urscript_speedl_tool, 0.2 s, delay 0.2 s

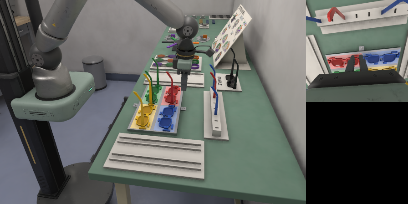R 109 428 828, -1 100 1, -20 0 -98, 14. Camera 522, -1 51 86, 100 3 0

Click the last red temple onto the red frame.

speedl(in_tool([0.127, -0.053, 0.015, -0.01, 0.01, -0.04]), a=5)
rq_move(222)
